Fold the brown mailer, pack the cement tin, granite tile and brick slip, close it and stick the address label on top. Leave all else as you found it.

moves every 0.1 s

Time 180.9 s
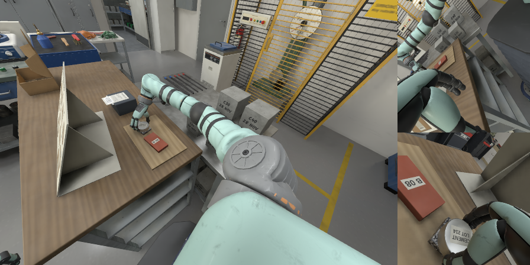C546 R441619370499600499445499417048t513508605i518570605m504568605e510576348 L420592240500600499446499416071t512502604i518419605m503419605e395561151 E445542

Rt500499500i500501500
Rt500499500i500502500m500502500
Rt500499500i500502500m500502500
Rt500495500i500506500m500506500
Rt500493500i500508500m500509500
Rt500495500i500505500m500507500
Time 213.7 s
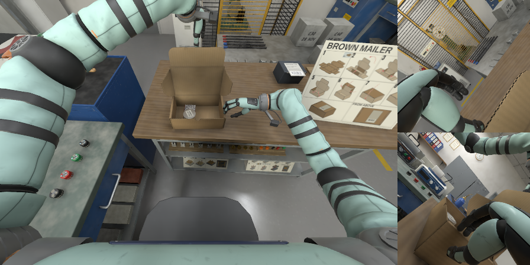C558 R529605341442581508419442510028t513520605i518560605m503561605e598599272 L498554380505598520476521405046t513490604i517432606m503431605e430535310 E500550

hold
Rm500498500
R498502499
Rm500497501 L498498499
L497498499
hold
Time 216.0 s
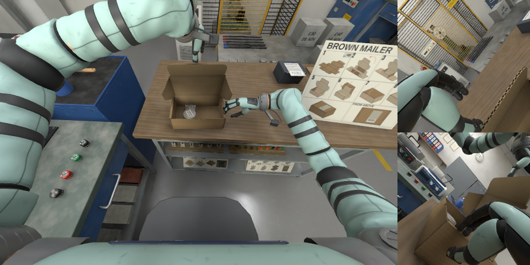C558 R530605342442581508419442510028t513519605i518560605m504561605e598599273 L498558359505598521477522405043t512488604i517432606m503431605e419535308 E500550

L498525480499497500500
Rm500492499 L498531491499496501500t500505500
L499534501499496501500t500507500
L499536507499496500500t500508501
L498532509500496500500t500506501
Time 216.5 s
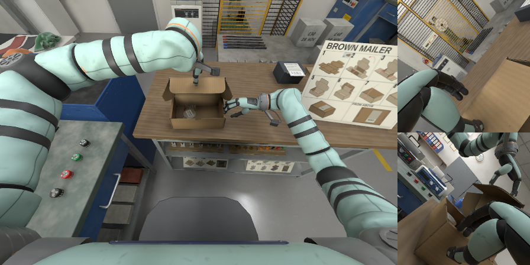C558 R529605342442581508419442510028t513519605i518560605m503560605e598599273 L497573356504598520484520403045t512489604i517432606m503431605e419543308 E500550

L499512502
R500502500 L499486494501502500500
R510490499499501498500 L500465492501507500500t501500500
R519477498 L502456493500510500500t500501500i500501500
R514479498m501500500 L502469495500507500500t500495500i500504500m500502500
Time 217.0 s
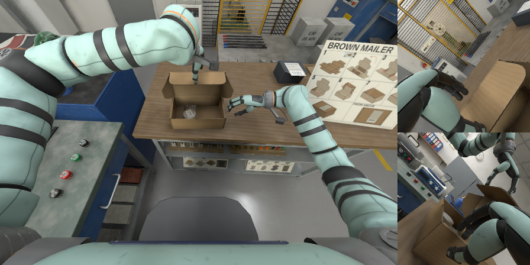C558 R534601341443582508419443511025t513519605i518560605m503554604e602596272 L498565353505598520477521405050t513494605i517431606m503431605e418538307 E500550

Rm500505501 L500488497t500491499i500506499m500503499
R500498498500500500500m500506501 Lt500488499i500507499m500504500
R499499499 Lt499500500i500497500m500498501
Lt500504500
Lm500497500
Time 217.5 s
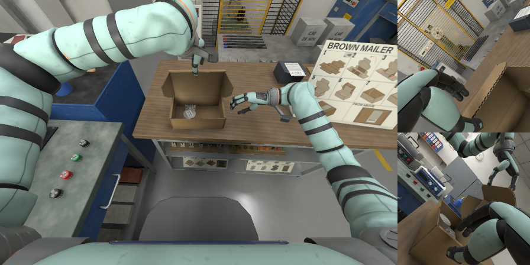C558 R535599341443582507419443511028t513519605i518560605m504559605e603595272 L498562353505598520475521405042t512488604i517434605m503432606e417537307 E500550

R499499499 L500499499
R498499499 Li500499500
L500499498
hold
L499499499
hold
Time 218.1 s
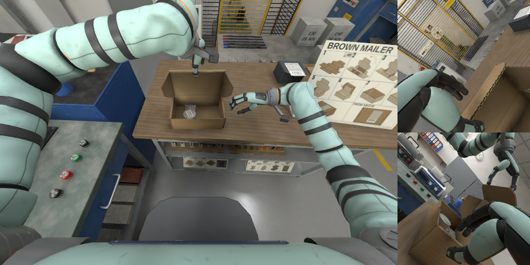C558 R535599341443582507419443511028t513519605i518560605m504560605e603595272 L498562353505598520475521405046t513490604i518432605m503431605e417537307 E500550

R501496502499504501500t500497500i500503500m500503500 L488494499500502499500t500501500i500499500
R504490508496510504500 L468486499500506499500
R506486511494514505500t500495500i500504500m500504500 L453481499500509500500t500501500i500498500m500499500
R506485512494515505500t500497500i500503500m500503500 L449480499500509500500t500501500
R506486512494515506500t500496500i500504500m500504500 L453484500500508498500t500502500i500498500m500498500
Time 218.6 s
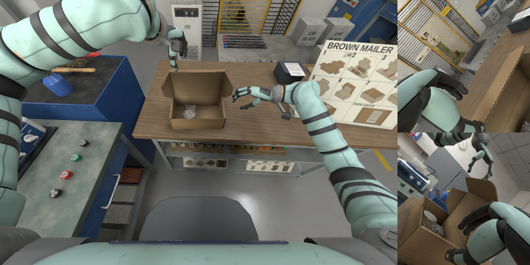C558 R537594346440579512426439530036t513515605i518564605m504564605e604595271 L481555353508598520465521409048t513491604i518430605m503430605e401537299 E500550

R507486513494515506500t500497500 L460493502502508494500
R508486513494515506500t500496500i500504500m500504500 L467503503503507490500t500502500i500498500m500498500
R508486513494515506500t500496500i500504500m500504500 L473511504504506486500i500499500
R507486513494515505500t500496500i500504500m500504500 L476516505505506484500t500502500i500499500m500498500
R507486513494516505500t500496500i500504500m500504500 L477517505506505484500i500499500
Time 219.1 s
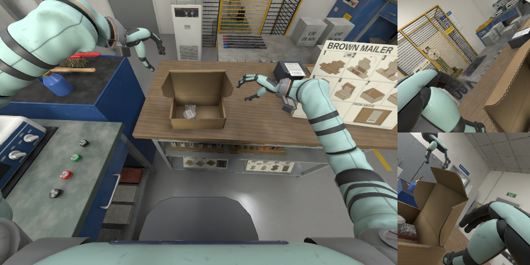C558 R542587354436574520446438557047t512510605i518569605m504570605e607593270 L464558355530592524459535416053t513493604i518428605m503428605e383548285 E500550

R507486512494516506500t500496500i500504500m500504500 L477517505506505483500t500502500i500498500m500498500
R507486512494515506500t500495500i500504500m500504500 L478517505505506483500
R505488509495511504500 L478518505505506483500t500502500i500498500m500498500
R503494503498506502500 L478518505506505483500
R494498500 L487524504505504487500
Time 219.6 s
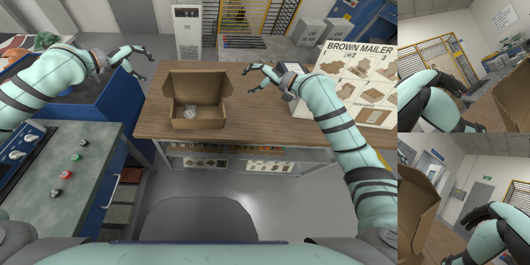C558 R545581360436571528466441573057t512504605i518574605m504574605e610590270 L452567359560575529465557425057t513496604i518426605m503426605e375563271 E500550

R482498499 L504536502502502494500
R475499499e488506510 L517536500500500498500
R474499499e486507511 L523522499
R475498498 L525508499
R475498498 L525501499
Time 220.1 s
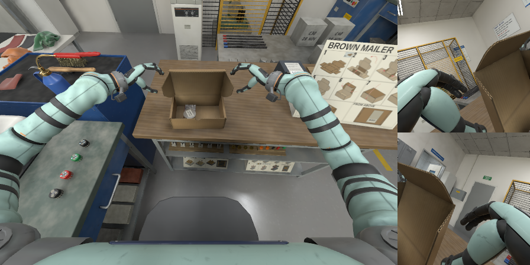C558 R532581360436571528466440573058t512504605i518574605m504574605e605592274 L460581359564571529467560427058t513496604i518425605m503425605e380575272 E500550

R481499498 L519499498
R492498499 L509498498
hold
hold
hold
L500499499
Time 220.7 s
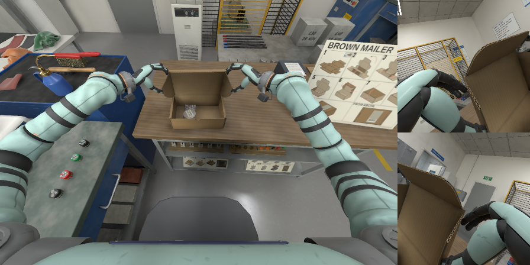C558 R527581360436571528466440573058t512504605i517574605m504574605e602593276 L465581359564571529467560427058t513496604i518425605m503425605e382576275 E500550

R498498498500499500500 L501499499
R495499497501496498500 L504499497501504503500
R492500495501493495500 L508499495501507505500
R491499495500493495500 L510499495500507504500
R491498496499495497500 L510499496499505503500
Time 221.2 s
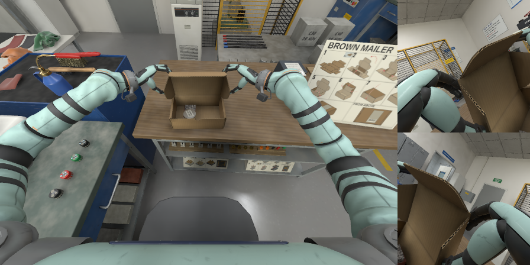C558 R524582359437575523456442569059t512503605i518575605m504574605e602591278 L469582358562574524457558430059t512496604i518425605m503425605e383574277 E500550

R491498499496501501500t501501500 L509498499496499500500
R492497502493507504500 L508497501493493496500
R491496502493507504500 L509496502493493496500
R491496502495504502500 L509496502495496498500t501499501
R494497501 L506497501497498499500
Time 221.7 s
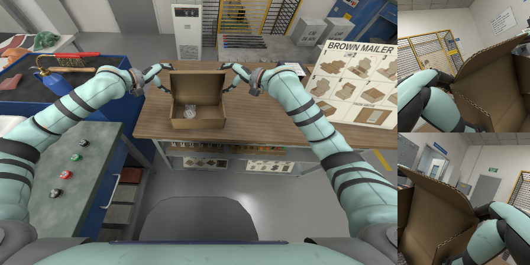C558 R519581360436574520464448578058t512504605i518575605m504574605e599590281 L473581359564574521465552422059t512497605i517425605m503425605e386574281 E500550

hold
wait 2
Rt502502500
hold
L501498498
R501499498 L502498498
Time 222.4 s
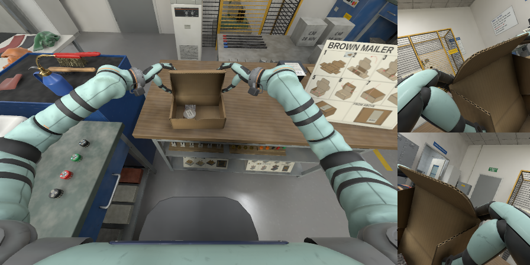C558 R519581360436574520464448578058t513504604i518575605m504574605e599590282 L473581359564574521466551421059t512496605i517425605m503425605e386574281 E500550

hold
hold
R500498499t501500500
hold
R500500495504500500500 L500501495504500500500
R501503489511500500500 L500504489511500500500
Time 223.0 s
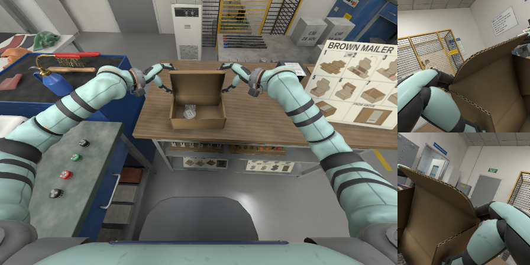C558 R519581359436574522464447577058t513504604i518575605m504574605e599591280 L474581359564574522466553423059t512496605i518425605m503425605e386575280 E500550

R501506484516500501500 L500506484516500500500
R501507483518500501500 L500507483518500500500
R501509485518500500500 L500508485518500500500
R500510486517500500500 L500510486518500500500
R500510486517500500500 L500511486518500500500
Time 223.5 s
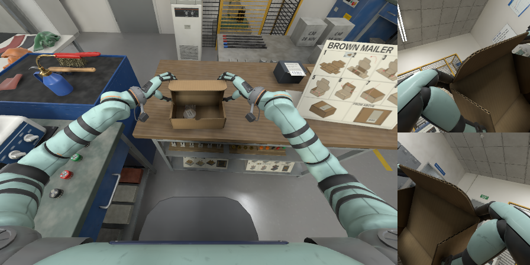C558 R520586352436563544465425556058t513504604i518575605m504574605e600602268 L473585352563563545465575444059t513496605i518425605m503425605e386589269 E500550

R499511487518500500500 L501511487518500500500
R499509490514500500500t500500499i500499500e507501489 L501509490514500499500
R500504495t499500500e504499496
Re502498501
hold
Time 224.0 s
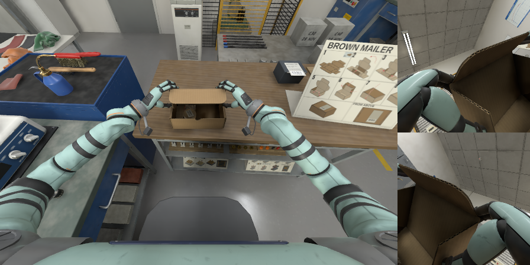C558 R520589349436553555465416540058t512504604i518575605m504575605e602603262 L473589349564553556466585459059t513496605i518425605m503425605e387595263 E500550

hold
R512483496t501500500
R521467492
R511467490497502496500
R497473490493505493500
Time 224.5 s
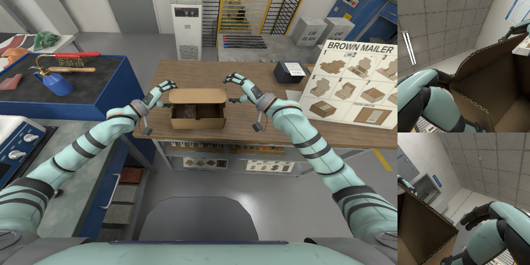C558 R525579346438556555463418543058t513504604i518574605m504575605e604601262 L473589349564553556466584459059t513496605i517424605m503425605e387595263 E500550

R489479491491508491500
R486484491489509489500
R485485492488509488500
R485485492489509488500
R485486491489509488500
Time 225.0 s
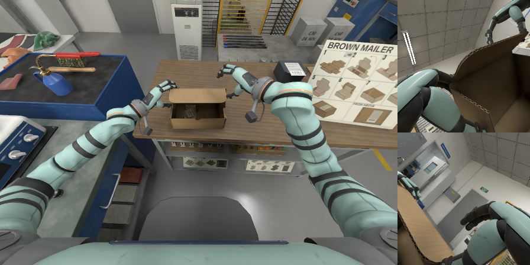C558 R518571342460577550457436564059t512503604i518574605m504575605e594600276 L473589349564553556466584459059t513496605i517424605m503425605e387595263 E500550

R483487491489509489500
R476493493492512492500t502502501
R469500495495516496500t503504501e454496525
R464504496498518498500t505506501 L500500499
R464505495500517499500t508509501
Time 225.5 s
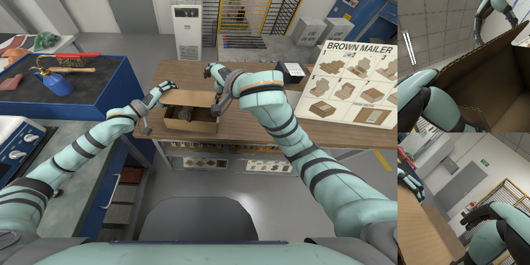C558 R506570339482587546469450581064t506498603i518574605m504575605e574594292 L473589349564553556466585459059t512496605i517424605m503425605e387594263 E500550

R476504496500511500500t510510501
Rt519511502 L503499499501500501500
Rt523512503
Rt526513503
R496501499t529514503
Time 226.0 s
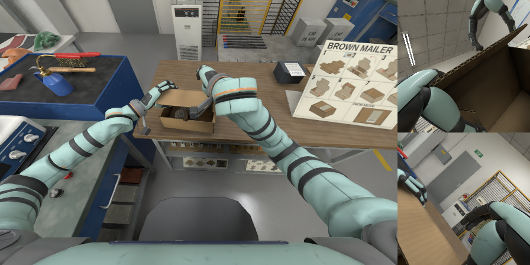C558 R501570338488587548476451583062t495500601i518574605m504575605e565595293 L472589349565552555466585460060t512497605i517424605m503425605e385592264 E500550

R497501499t531515502
R500501499t534516501
R503501499t536517500
R504501499t535517499
R504501499t533517498
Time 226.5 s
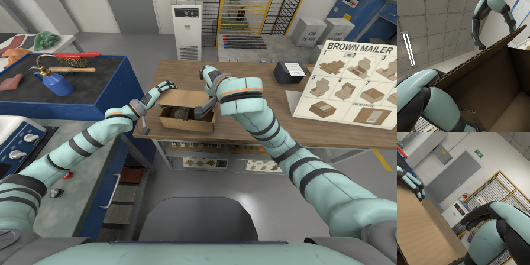C558 R504570338488587548475451583059t505503603i518574605m504575605e567596292 L472589348566552554466585460060t512497605i517424605m503425605e385591264 E500550

R504501500t530517497
R504499500t528517497
R504496499
R504493499
R505489499
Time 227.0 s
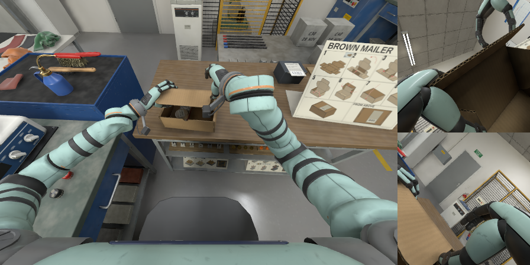C558 R508569338488587548475450583055t519507604i518574605m504575605e571596292 L473589348566552554466585460060t512497605i517424605m503425605e385591264 E500550

R504489498t518513497e499496504
Rt515511497 Lt500499499
Rt489494502
Rt480488503
Rt480488502
